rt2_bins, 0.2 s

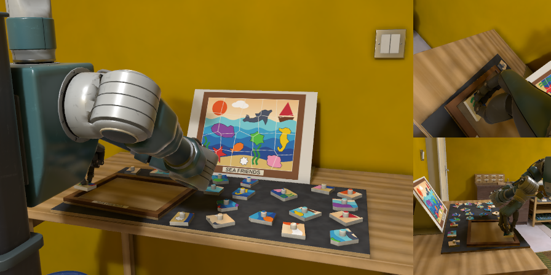R 382 157 70, 0 1 -100, 97 26 0, 4, tips 15 37 124, 24 53 125, 6 58 125, -10 43 56, -22 42 51. Base. Camera -539 -505 432, 92 31 -23, 31 -95 -2

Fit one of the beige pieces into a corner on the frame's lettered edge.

0 126 128 127 128 127 135 255 128 128 128 128 128 128 128 128 128 128 128 128 128 128 128 128 128 128
